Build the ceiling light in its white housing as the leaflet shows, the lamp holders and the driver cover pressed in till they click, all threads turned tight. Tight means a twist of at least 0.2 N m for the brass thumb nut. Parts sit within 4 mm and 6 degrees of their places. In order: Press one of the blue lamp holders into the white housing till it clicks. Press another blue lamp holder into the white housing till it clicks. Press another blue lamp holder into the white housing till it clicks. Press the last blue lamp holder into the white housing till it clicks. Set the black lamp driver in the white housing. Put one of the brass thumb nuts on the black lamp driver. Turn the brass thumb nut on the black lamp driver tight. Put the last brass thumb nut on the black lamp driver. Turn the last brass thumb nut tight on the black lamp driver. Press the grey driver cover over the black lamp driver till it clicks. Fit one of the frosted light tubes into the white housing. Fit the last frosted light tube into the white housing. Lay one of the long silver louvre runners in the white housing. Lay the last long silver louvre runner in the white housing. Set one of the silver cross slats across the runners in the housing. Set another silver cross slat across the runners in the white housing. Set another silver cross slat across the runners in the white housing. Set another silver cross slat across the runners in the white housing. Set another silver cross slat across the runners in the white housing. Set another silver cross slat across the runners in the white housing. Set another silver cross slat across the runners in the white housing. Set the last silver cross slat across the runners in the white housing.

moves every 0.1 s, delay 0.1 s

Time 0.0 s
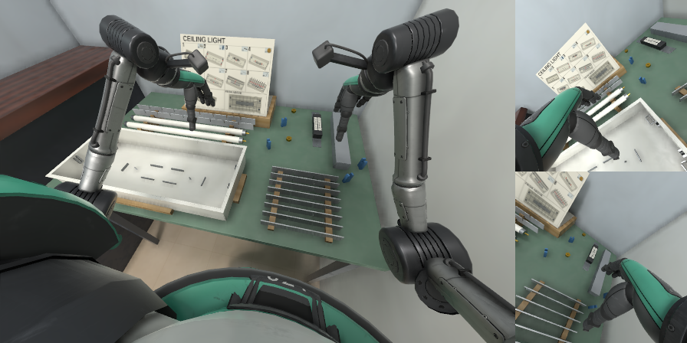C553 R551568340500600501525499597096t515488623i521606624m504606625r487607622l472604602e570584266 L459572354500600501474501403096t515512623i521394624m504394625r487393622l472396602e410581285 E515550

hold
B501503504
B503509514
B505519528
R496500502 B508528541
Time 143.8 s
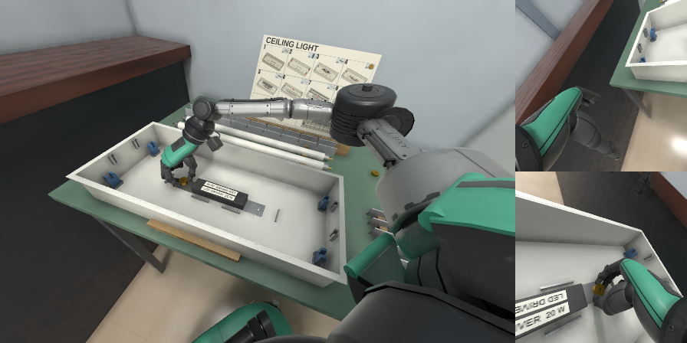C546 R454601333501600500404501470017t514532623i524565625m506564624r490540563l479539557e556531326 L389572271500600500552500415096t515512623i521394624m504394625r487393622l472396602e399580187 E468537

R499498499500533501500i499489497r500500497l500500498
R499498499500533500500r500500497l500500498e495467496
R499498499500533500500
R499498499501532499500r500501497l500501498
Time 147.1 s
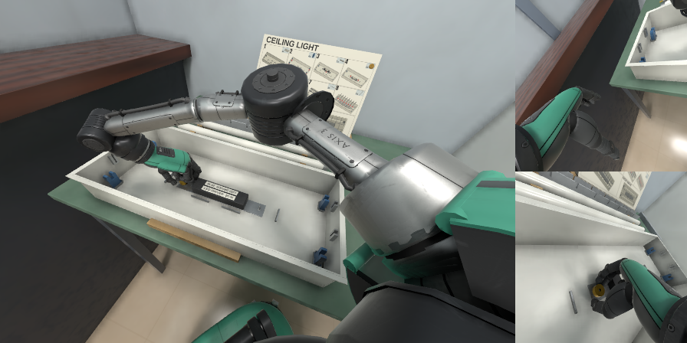C546 R453600333500600500584500554033t515524624i524570626m507572626r490540563l479539558e512529315 L389572271500600500552500415096t515512623i521394624m504394625r487393622l472396602e399580187 E468537

R501499500500442501500m500499500r500500502l500500502e534477514
R501499500499441501500r500500502
R501499500499441500500m499499500e542481512
R501500499500441500500
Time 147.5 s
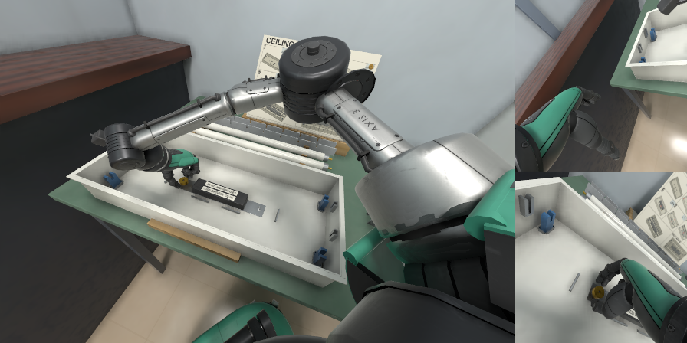C546 R453600333500600500515500599032t515524624i523570626m506571626r490540566l478539560e527521321 L389572271500600500552500415096t515512623i521394624m504394625r487393622l472396602e399581187 E468537

R500500500500441501500e550490509
R501500500499441501500
R501500500499441501500e547497503
R501499500499445501500
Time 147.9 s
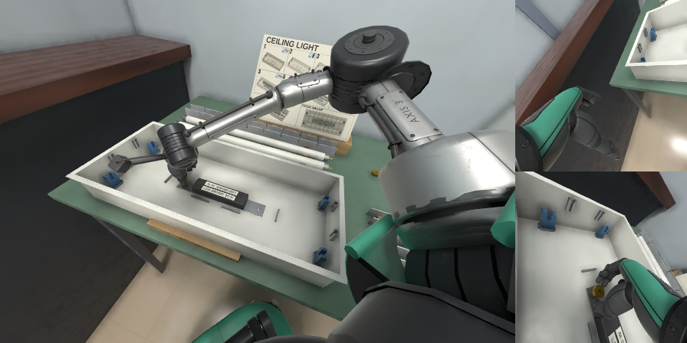C546 R453601333501600500435501576032t515524624i523570626m506571625r490540566l479539560e547519324 L389572271500600500552500415096t515512623i521394624m504394625r487393622l472396602e399581187 E468537

R501498501499455501500e523496499
R501500502499465501500e511492498
R500500503499469501500
R499498503499470501500e507511502
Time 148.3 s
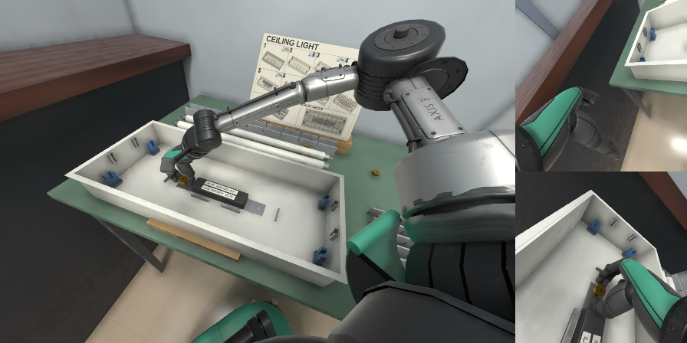C546 R454600333501600500404501529032t515524624i523570626m506571625r490540566l479539560e554516323 L389572271500600500552500415096t515512623i521394624m504394625r487393622l472396602e399580187 E468537

R500500501499470501500e511534506
R500500501499469501500
R501500501500468501500
R500500501500463501500
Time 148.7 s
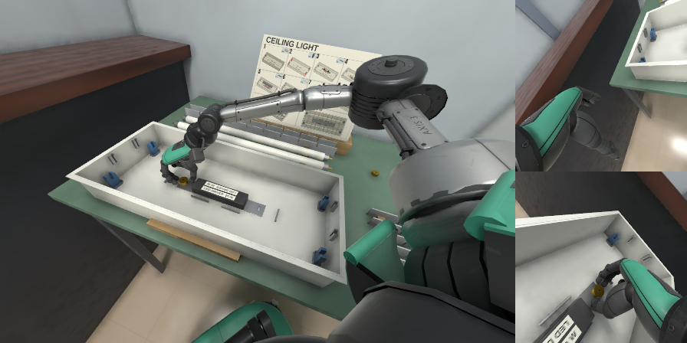C546 R453600333500600500401500485032t515524624i523570626m506571625r490540566l479539560e556529325 L389572271500600500552500415096t515512623i521394624m504394625r487393622l472396602e399581187 E468537

R500500501500456500500
R500500500499450500500
R500500500499445500500e454516498
R500500500500442500500
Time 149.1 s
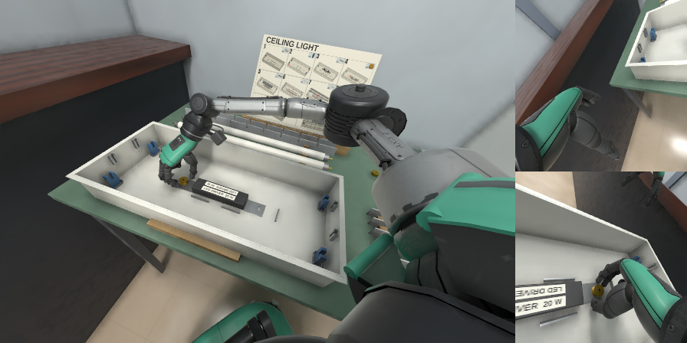C546 R454600333500600500433500425032t515524624i523570626m506571625r490540566l479539560e544539326 L389572271500600500552500415096t515512623i521394624m504394625r487393622l472396602e399580187 E468537

R499499500500440500500
R500500500500440500500e432503481
R499499500500440500500
R500498500501449499500
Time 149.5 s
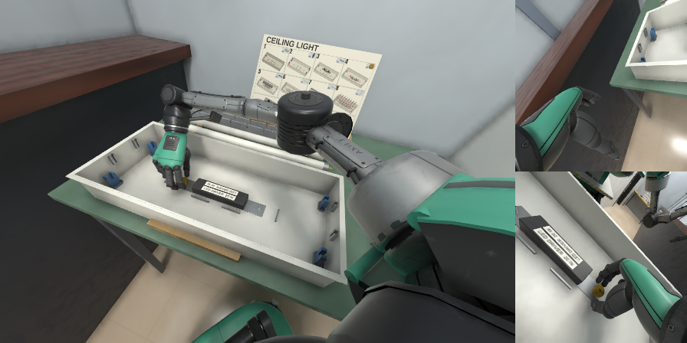C546 R454600334498600499513499401032t515524624i523570626m506571625r490540566l479539560e518541319 L389572271500600500552500415096t515512623i521394624m504394625r487393622l472396602e399581187 E468537

R500499499501471498500
hold
hold
hold
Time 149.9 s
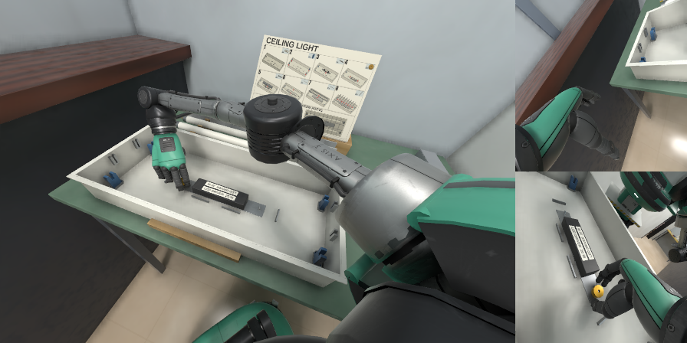C546 R454600333500600499537499407032t515524624i523570626m506571625r490540566l479539560e510541314 L389572271500600500552500415096t515512623i521394624m504394625r487393622l472396602e399581187 E468537

hold
R500499500501500500500
hold
hold
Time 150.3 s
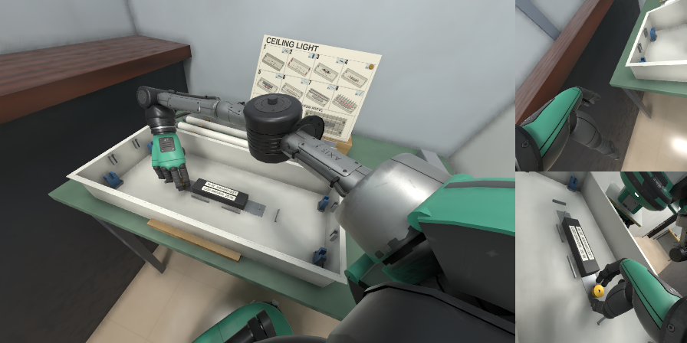C546 R454600333500600500537500407032t515524624i523570626m506571625r490540566l479539560e511541315 L389572271500600500552500415096t515512623i521394624m504394625r487393622l472396602e399581187 E468537

R500500500t500504500i500495500m500495500
R499501501t500509500
Rt500504500i500494500m500495500
R500501500500504500500t500504500i500494500m500494500
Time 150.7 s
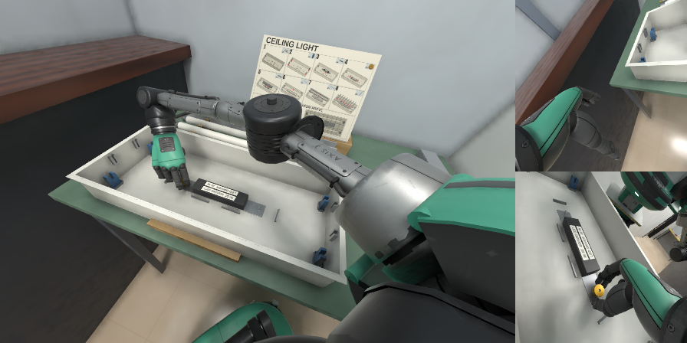C546 R453600334500600500537500407022t515529624i523566626m506566626r490540566l479539560e510541314 L389572271500600500552500415096t515512623i521394624m504394625r487393622l472396602e399581187 E468537

R501501500501524500500t500499500i500499500m500499500e523498514
R501501500501545500500t501507498i499496498m500497498r500500499l500500499
R502500501500557500500t502516495i499493497m500494496r500500497l501500497e562498526
R501500500500560501500t502520493i499490496m500489495
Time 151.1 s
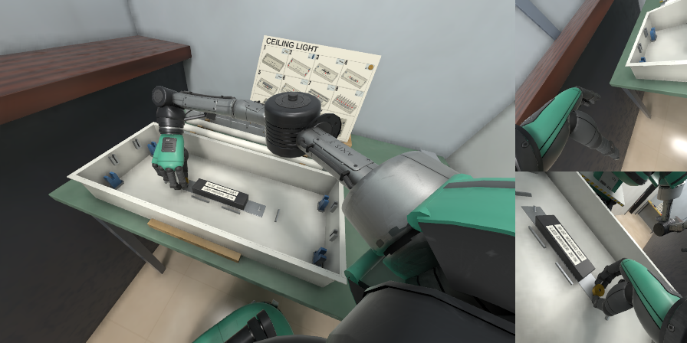C546 R454601334501600501486501401018t515531624i524564625m506565625r490540565l479539559e525541322 L389572271500600500552500415096t515512623i521394624m504394625r487393622l472396602e399581187 E468537

R501499500500561501500t502518494i499490497r500500497l501501497e566494516
R501499500500560501500r500500497l501500497
R501499500500557501500l500500498e552484503
R500499499500554501500r500500497l500500498
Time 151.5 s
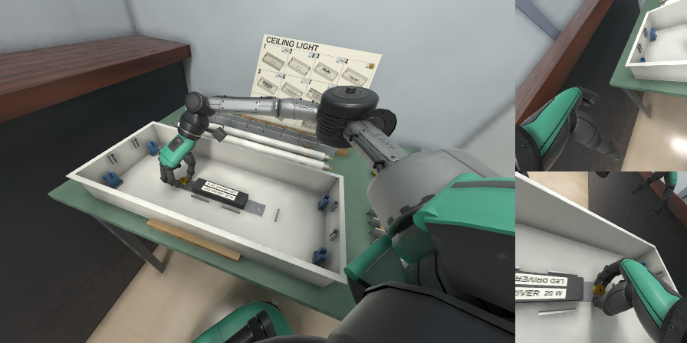C546 R454601333501600501417502445017t515532623i524563625m507565625r490540561l479540555e550536326 L389572271500600500552500415096t515512623i521394624m504394625r487393622l472396602e399581187 E468537

R500499499500547502500l500500498e525470498
R500498499500539502500r500501497l500501498
R500498500500533501500
R499499500500531500500e493465495
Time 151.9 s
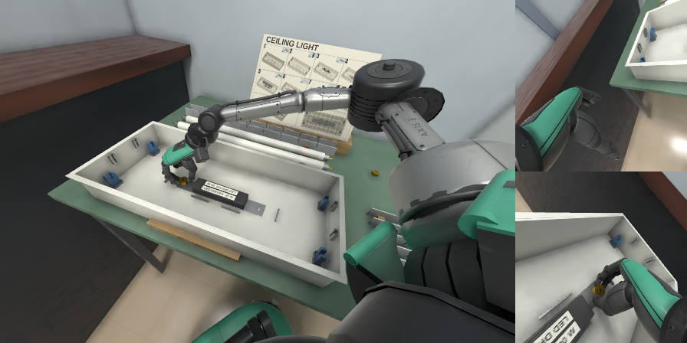C546 R454601333500600500400500501017t515532624i524563625m507565625r490541558l479540553e557524325 L389572271500600500552500415096t515512623i521394624m504394625r487393622l472396602e399580187 E468537

R500499499500531500500t503518494r500501498l500501498
R500499499500531500500
R500499499500531499500
R499499500501533499500r499502499
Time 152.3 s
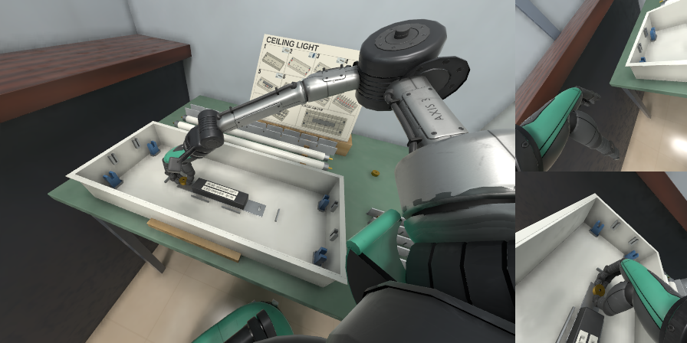C546 R454601333500600500410500543017t515532624i524563625m507564625r490541556l478541551e553516323 L389572271500600500552500415096t515512623i521394624m504394625r487393622l472396602e399580187 E468537

R499499499501543500500e480503501
R499499499501553500500e466500499
R498499500501559500500
R498498500501560499500e449505494
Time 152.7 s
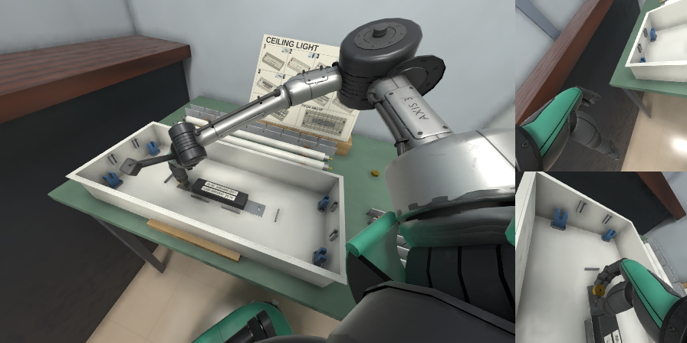C546 R453601333499600500459500591017t515531624i524562625m507564625r490543556l478542551e541517323 L389572271500600500552500415096t515512623i521394624m504394625r487393622l472396602e399581187 E468537

R498498500500560499500
R498498500500560499500e449512488
R499498500501560499500
R499498500501560499500
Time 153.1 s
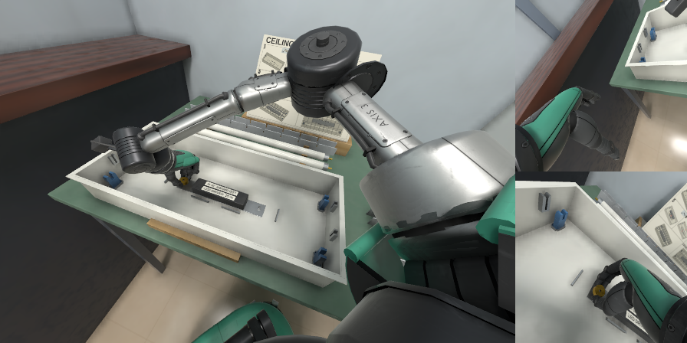C546 R453601333499600500542500591017t514531624i524562625m507564625r490543556l478542551e521522319 L389572271500600500552500415096t515512623i521394624m504394625r487393622l472396602e399581187 E468537

R499498500500560499500e464522485
R499498500499556500500
R500498499499536500500
R500498499499515499500t505519494i498493498
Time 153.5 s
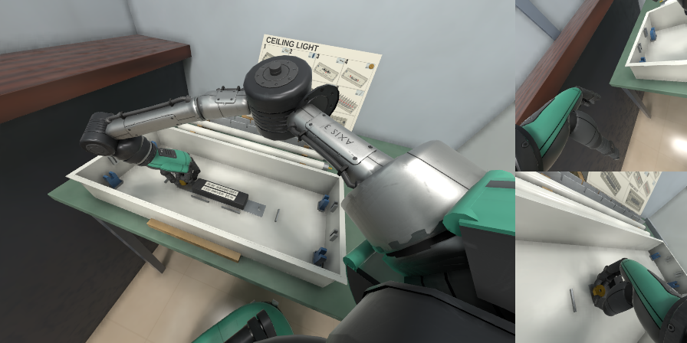C546 R453601333499600501592500540017t513532624i524562625m507565625r490543556l478542551e510530314 L389572271500600500552500415096t515512623i521394624m504394625r487393622l472396602e399581187 E468537

hold
hold
Rt503512497i499495499m499493498
Rt501504499i500498499m500498499
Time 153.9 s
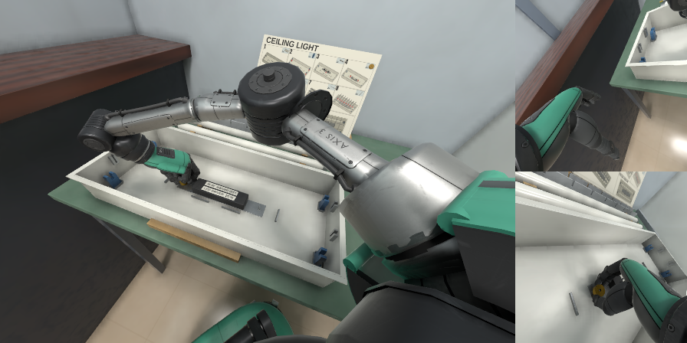C546 R453601333500600500593500537017t515532624i523563625m506565625r490543556l478542551e509531314 L389572271500600500552500415096t515512623i521394624m504394625r487393622l472396602e399581187 E468537

Rt499499500i500500499m500501500
Rt499499500i500501500
Rt500498500i500501500m500501500
R500499499t500498500i500502500m500502500
Rt500495500i500504500m500504500r500499501l500499501
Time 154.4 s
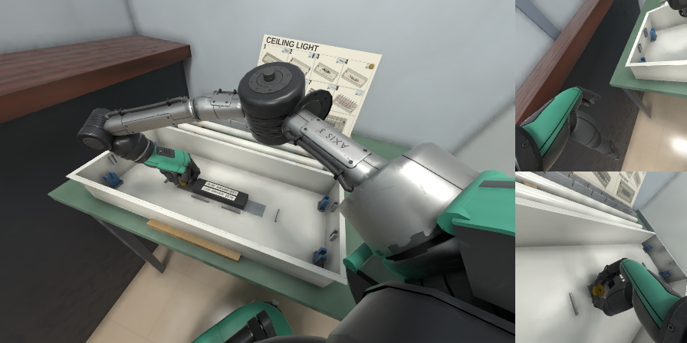C546 R453601333500600500593500537022t514529624i524565625m507567626r490543556l478542551e509531314 L389572271500600500552500415096t515512623i521394624m504394625r487393622l472396602e399581187 E468537

Ri500504500r500499502
Rt501496500i500503500r500498506l501498505
Rm500500499r500499504l501499504
R500500500500496501500r500499507l501498504
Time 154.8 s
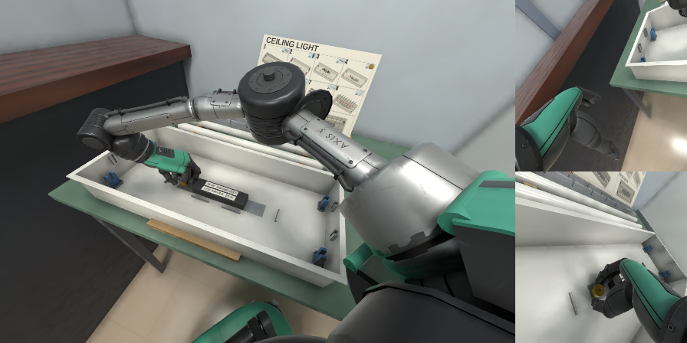C546 R453600333500600500593500537031t515524624i524569625m507571626r490541560l478540554e509531314 L389572271500600500552500415096t515512623i521394624m504394625r487393622l472396602e399581187 E468537

R500499500500476501500l500500504
R501499501500455500500e523479511
R502499500500444500500r500500502l501500502
R501499499500441500500l501500501e536477513
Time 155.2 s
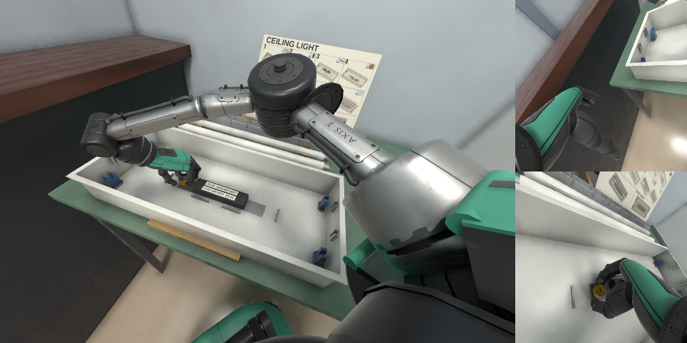C546 R453600333500600500569500573031t515524624i524570625m507570625r490541565l478539559e517524318 L389572271500600500552500415096t515512623i521394624m504394625r487393622l472396602e399581187 E468537

R501499499500441500500
R501500500499441500500e544484511
R501501500499441500500
R501500500499441501500e552493508
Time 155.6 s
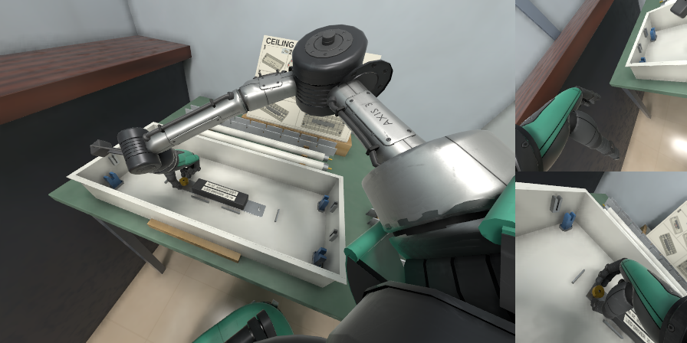C546 R453601333501600500490500599031t515524624i524570625m507570625r490540566l479539559e535518323 L389572271500600500552500415096t515512623i521394624m504394625r487393622l472396602e399581187 E468537

R501500500499441501500
R501499500499443501500e542499502
R501499501499453501500e526493499
R501499502499464501500e512490498
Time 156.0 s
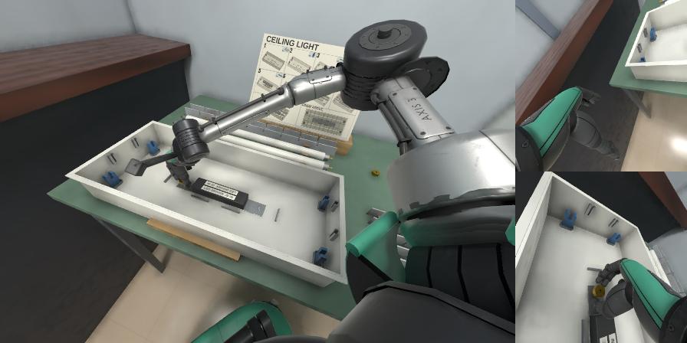C546 R453600332501600500419501559031t515524624i524570625m507570625r490540566l479539559e551516323 L389572271500600500552500415096t515512623i521394624m504394625r487393622l472396602e399580187 E468537

R500500501499470501500
R499498502500471501500e508508502
R500500502500470501500e512529506
R500500501499469501500e515542507
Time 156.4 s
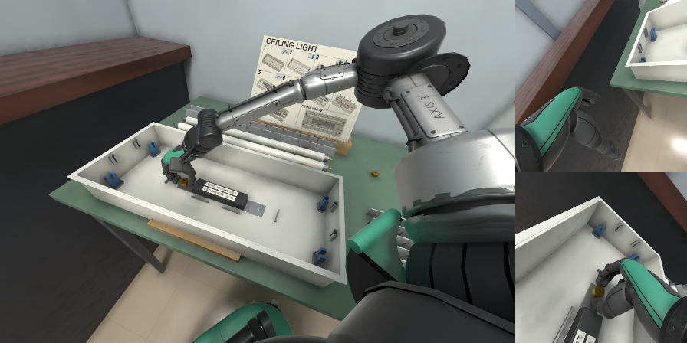C546 R453600333501600501402500518031t515524624i524570625m507570625r490540566l479539559e554519324 L389572271500600500552500415096t515512623i521394624m504394625r487393622l472396602e399581187 E468537

R501498502499469501500e508542505
R502501500500467500500
R501500501500460500500
R500500500500453500500
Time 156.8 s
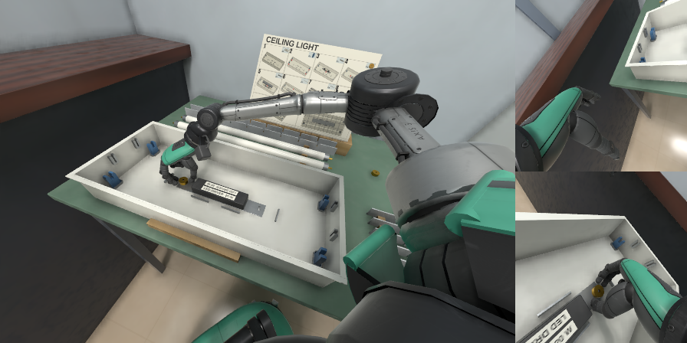C546 R454600333500600500404500472031t515524624i524570625m507570625r490540566l479539559e554534326 L389572271500600500552500415096t515512623i521394624m504394625r487393622l472396602e399580187 E468537

R499500500499447500500e460518499
R499500500500443500500
R499499500500441500500
R500500500500440500500e433503485
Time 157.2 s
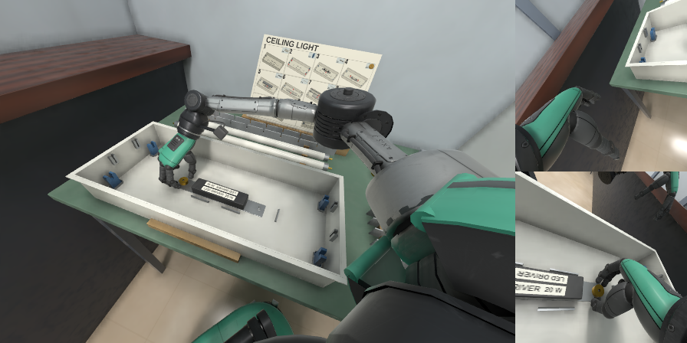C546 R454600333500600500450500413031t515524624i524570625m507570625r490540566l479539559e535541324 L389572271500600500552500415096t515512623i521394624m504394625r487393622l472396602e399581187 E468537

R499500500500440499500
R499499500501441499500
R500499499501459499500
R500498500501482499500
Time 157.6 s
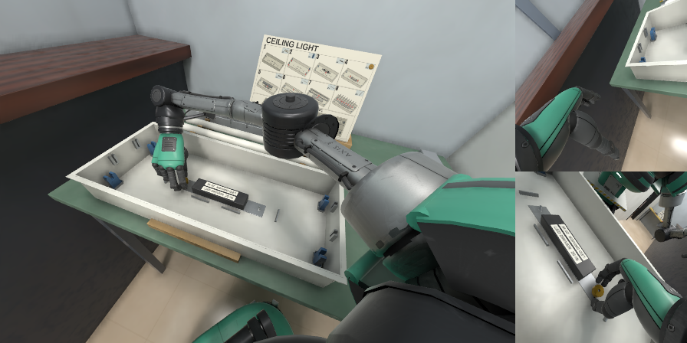C546 R453601333499600499531499405031t515524624i524570625m507570625r490540566l479539559e512541315 L389572271500600500552500415096t515512623i521394624m504394625r487393622l472396602e399581187 E468537

hold
hold
hold
hold
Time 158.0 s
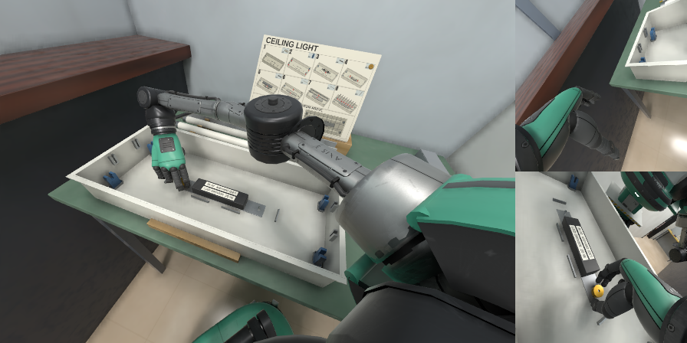C546 R453600333499600499538500407031t515524624i524570625m507570625r490540566l479539559e510541314 L389572271500600500552500415096t515512623i521394624m504394625r487393622l472396602e399581187 E468537

R500500501501500499500t500501500i500499500m500499500
Rt500504500i500496500m500494500
R501501501m500491500
R501501501500504500500t500504500i500496500m500496500
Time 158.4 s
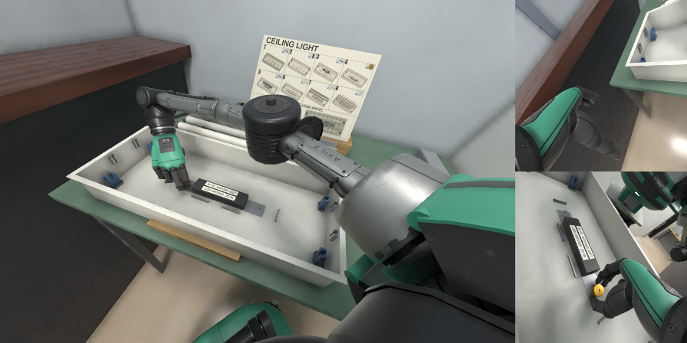C546 R453601334500600500538500407026t515526624i524567625m507567625r490540566l479539559e510541314 L389572271500600500552500415096t515512623i521394624m504394625r487393622l472396602e399581187 E468537

R501501501500524500500t500503500i500496500m500501500e523498513
R501501501501546500500t500503500i500496500
R502500501501557500500t500503500i500501500
R501499500500560501500t500499500i499499500m500499500e568497521
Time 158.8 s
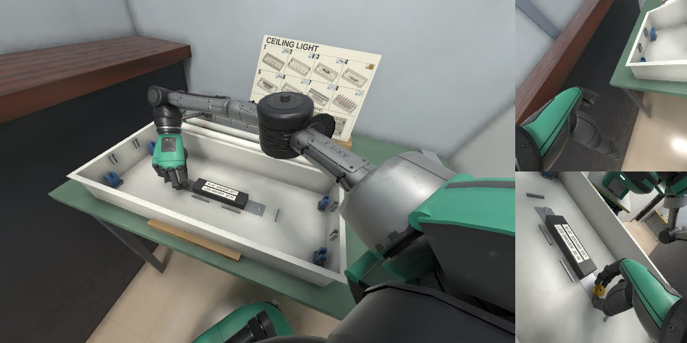C546 R454601334501600501496501400021t515530624i524565626m507567625r490540566l479539559e526541322 L389572271500600500552500415096t515512623i521394624m504394625r487393622l472396602e399581187 E468537

R500499499500561501500t501507498i499495498m500495498r500500499l500500499
R500499499500560501500t501514495i498490497m499491497r500500497l500500497e563489508
R500498500500557502500t502519494i498489497m499489496
R500498500500554502500r500500497l501501497e541477500
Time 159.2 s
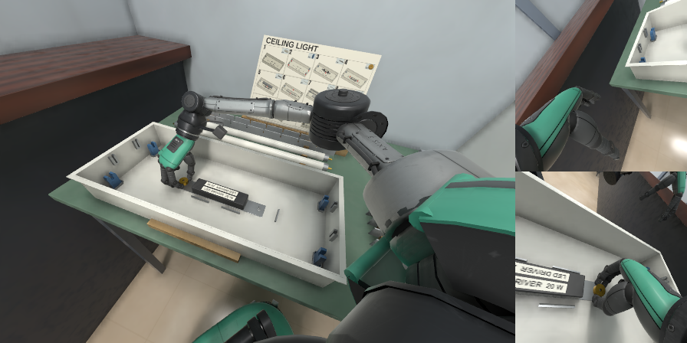C546 R454601333502600501422502437018t515532623i524563625m506566625r490540564l479539557e550537326 L389572271500600500552500415096t515512623i521394624m504394625r487393622l472396602e399581187 E468537

R500497500500547502500r500500497l501501498
R499498500501539501500t501517494l501501498e514469497
R499498500501533501500i498489497r500500497l500500498
R499498500500532501500l500500498e494467496
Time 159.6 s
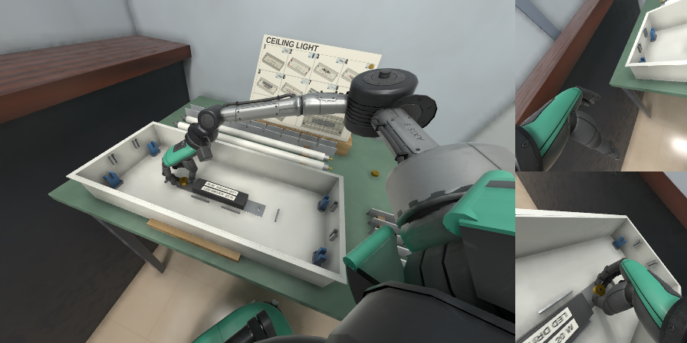C546 R454601333501600501400501495017t516532624i524563625m506565625r490540561l479540555e557526325 L389572271500600500552500415096t515512623i521394624m504394625r487393622l472396602e399581187 E468537

R500498500500532500500
R500498500500532499500t500518494i499490497m500492497r500501497l500501498
R500498500501532500500
R499498500501536500500e486498500
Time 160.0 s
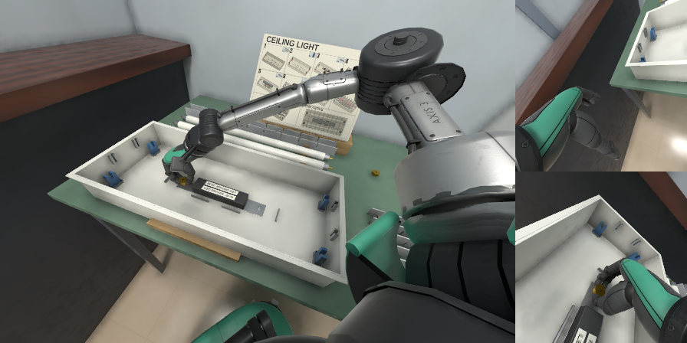C546 R454601332501600500408501539017t515532624i524563625m506565625r490541558l479541552e554518324 L389572271500600500552500415096t515512623i521394624m504394625r487393622l472396602e399580187 E468537

R499498500501546500500
R499498500501555500500r500501499l500501499e463500499
R498498500501559500500
R498498501501560500500e448504493
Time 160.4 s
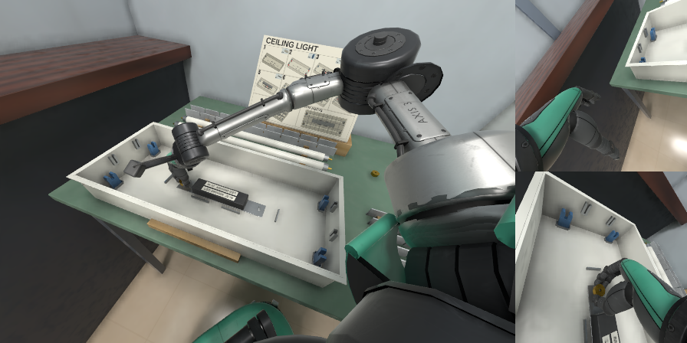C546 R453601332500600500454500589017t514532624i524562625m506565625r490542557l478542551e540519324 L389572271500600500552500415096t515512623i521394624m504394625r487393622l472396602e399581187 E468537

R499498501501560500500
R500498500501560499500t504519493i498492497r499501499e452512488
R500498500500560499500
R499498500500559499500
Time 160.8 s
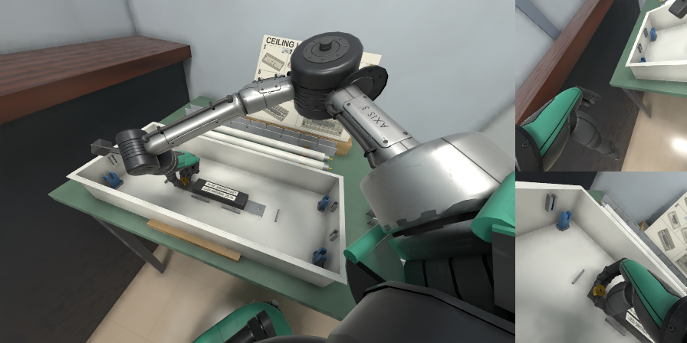C546 R453601333500600501537500593017t514532624i524562625m506565625r490543556l478542551e521524319 L389572271500600500552500415096t515512623i521394624m504394625r487393622l472396602e399581187 E468537

R500498500500559500500e465520485
R500497500500552500500
R500497500500531500500
R500497499500511500500
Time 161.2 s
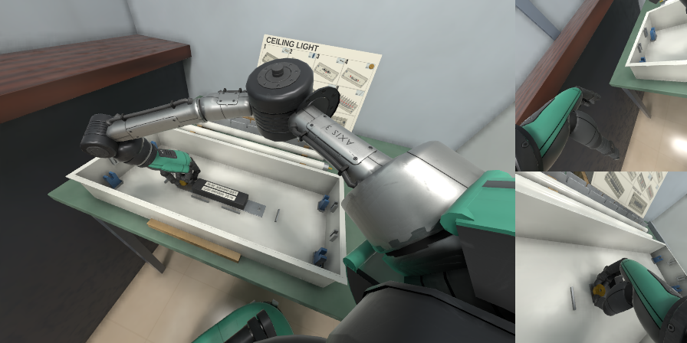C546 R453601333500600500591500541017t514532623i524562625m506566625r489543556l478542551e510532314 L389572271500600500552500415096t515512623i521394624m504394625r487393622l472396602e399581187 E468537

hold
hold
R501497499t503511497i499494498m500493498
R501497499500496500500t500503499i500498499m500498499
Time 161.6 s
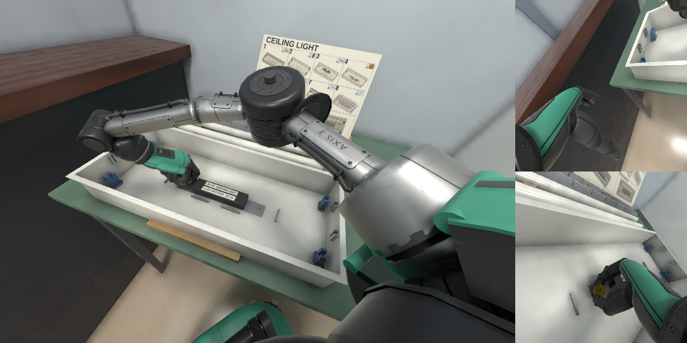C546 R453601333500600500593500537017t514533623i524563625m506566625r489543556l478542551e510532314 L389572271500600500552500415096t515512623i521394624m504394625r487393622l472396602e399581187 E468537

R501497499500476500500t499499500i500501500m500501500
R501497499500455500500t499499500i500501500m500502500e522480511
R502498499499443500500t499498500i500502500m500502500
R502500499499441500500t499498500i500502500m500503500
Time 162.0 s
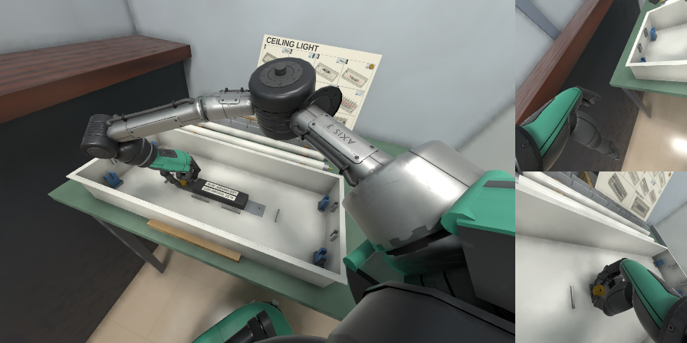C546 R453600333500600501569500573021t515530624i525565626m506567626r489543556l478542551e518526318 L389572271500600500552500415096t515512623i521394624m504394625r487393622l472396602e399581187 E468537

R501501500499441500500t500496500i499506500m500504500r500499502l500499501e541481513
R501500500499441500500t501495500i499505500m500502500r500498506l501497503
R501500499499440500500l500499504e550489510
R501500499499440500500r501498504l501499503e550492507
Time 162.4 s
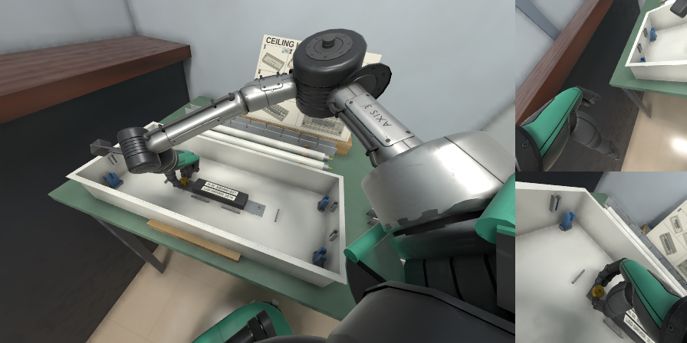C546 R453600333501600500490500600030t515525624i524570625m506571626r490541559l478540553e536519323 L389572271500600500552500415096t515512623i521394624m504394625r487393622l472396602e399581187 E468537

R501500499499441501500r500500504l501499505
R501500500499443501500r500500504e543500502
R501500501499452501500l500500504e527494499
R501500501499462501500r500500502l500500502e512489497
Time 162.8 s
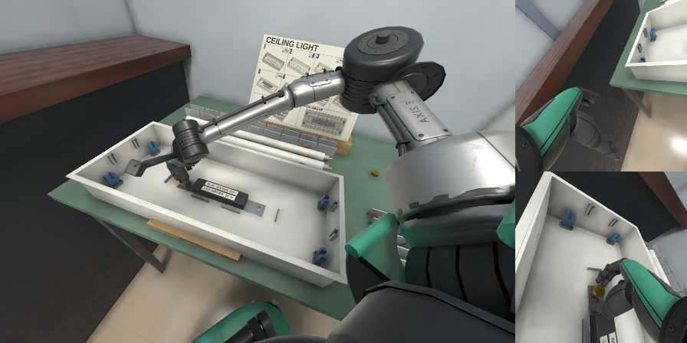C546 R453600332501600501420501560032t515524624i524570625m506571626r490540565l479539558e551517324 L389572271500600500552500415096t515512623i521394624m504394625r487393622l472396602e399581187 E468537

R501500501499468501500
R500498502499470502500
R500501501499470501500e513527505
R499499501500469501500e513543507
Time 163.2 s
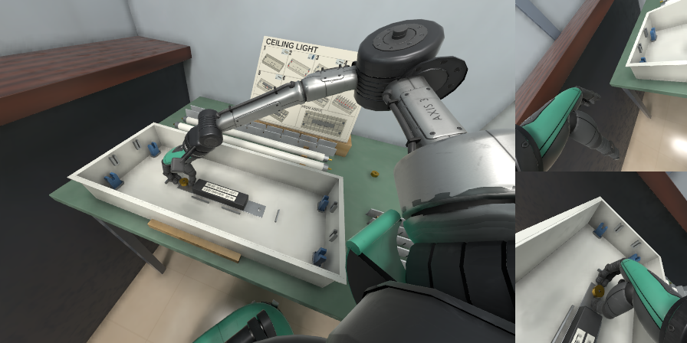C546 R453601333500600500401500517032t515524624i524570625m506571626r490540566l479539559e554520325 L389573271500600500552500415096t515512623i521394624m504394625r487393622l472396602e399581187 E468537

R501500501499468500500e509546505
R501500501499465500500
R501499501500458500500
R500501500500452500500
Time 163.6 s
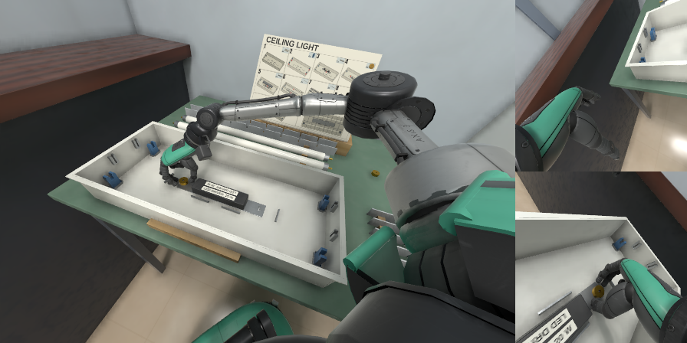C546 R454600333501600500405501469032t515524624i524570625m506571626r490540566l479539559e554535326 L389572271500600500552500415096t515512623i521394624m504394625r487393622l472396602e399581187 E468537

R500500500499446501500
R500500500499443500500e446511496
R499500500500441500500
R499500500501440500500
